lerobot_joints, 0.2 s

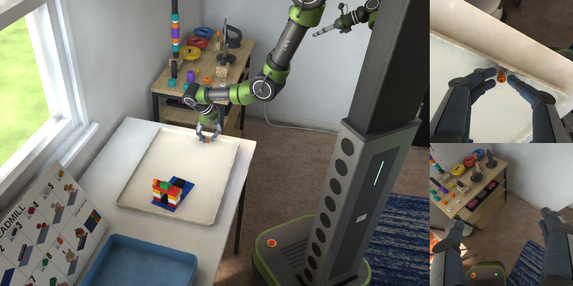R joints 25 -10 127 55 -92 62, 512 -273 362, 72 1 -69, 1 -100 0, 126, tips 0 -75 146, 12 74 147, -12 74 147. L joints 33 10 60 22 -101 34, 400 385 27, 1 2 -100, -36 -93 -3, 18, tips 0 18 145, 12 -17 147, -12 -17 147. Torso joints 829. Base. Camera -880 1024 1166, 69 -36 -63, -44 -90 4
{"right_j1.pos": 24.9, "right_j2.pos": -9.7, "right_j3.pos": 126.6, "right_j4.pos": 55.1, "right_j5.pos": -92.2, "right_j6.pos": 61.9, "right_grip.pos": 100, "right_thumb_x.pos": 0.0, "right_thumb_y.pos": -74.9, "right_thumb_z.pos": 145.6, "right_index_x.pos": 11.5, "right_index_y.pos": 73.6, "right_index_z.pos": 146.7, "right_middle_x.pos": -11.5, "right_middle_y.pos": 73.6, "right_middle_z.pos": 146.7, "left_j1.pos": 33.4, "left_j2.pos": 9.6, "left_j3.pos": 60.0, "left_j4.pos": 21.9, "left_j5.pos": -101.3, "left_j6.pos": 33.8, "left_grip.pos": 14, "left_thumb_x.pos": 0.0, "left_thumb_y.pos": 18.2, "left_thumb_z.pos": 145.3, "left_index_x.pos": 11.5, "left_index_y.pos": -16.6, "left_index_z.pos": 146.6, "left_middle_x.pos": -11.5, "left_middle_y.pos": -16.6, "left_middle_z.pos": 146.6, "t1.pos": 829.0, "forward.pos": 0.0, "left.pos": 0.0, "turn_left.pos": 0.0}

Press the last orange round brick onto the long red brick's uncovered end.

{"right_j1.pos": 24.9, "right_j2.pos": -9.7, "right_j3.pos": 126.6, "right_j4.pos": 55.1, "right_j5.pos": -92.2, "right_j6.pos": 61.9, "right_grip.pos": 100, "right_thumb_x.pos": 0.0, "right_thumb_y.pos": -74.8, "right_thumb_z.pos": 145.6, "right_index_x.pos": 11.5, "right_index_y.pos": 73.6, "right_index_z.pos": 146.8, "right_middle_x.pos": -11.5, "right_middle_y.pos": 73.6, "right_middle_z.pos": 146.8, "left_j1.pos": 33.4, "left_j2.pos": 9.6, "left_j3.pos": 60.0, "left_j4.pos": 21.9, "left_j5.pos": -101.3, "left_j6.pos": 33.8, "left_grip.pos": 8, "left_thumb_x.pos": 0.0, "left_thumb_y.pos": 14.2, "left_thumb_z.pos": 145.2, "left_index_x.pos": 11.5, "left_index_y.pos": -11.6, "left_index_z.pos": 146.6, "left_middle_x.pos": -11.5, "left_middle_y.pos": -11.5, "left_middle_z.pos": 146.6, "t1.pos": 829.0, "forward.pos": 0.0, "left.pos": 0.1, "turn_left.pos": 0.0}
